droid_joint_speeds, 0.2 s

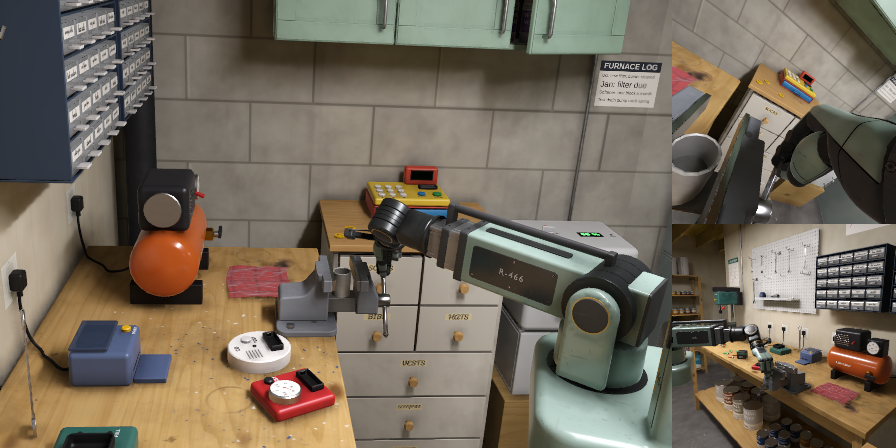R joints 23 93 20 12 -46 -69 67, 479 -323 106, 2 -24 -97, 12 -96 24, 0, tips 14 41 123, 23 49 125, 6 49 125, -10 42 61. Torso joints 625. Camera 228 1160 738, 23 -92 -33, -97 -26 5

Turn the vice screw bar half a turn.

[0.14, -0.05, 0.013, 0.013, 0.21, 0.18, -0.17, 1.00, 0.000, 0.000, 0.000, 0.000, 0.000, 0.000, 0.000, 0.000, 0.000, 0.000, 0.000, 0.000, 0.000]
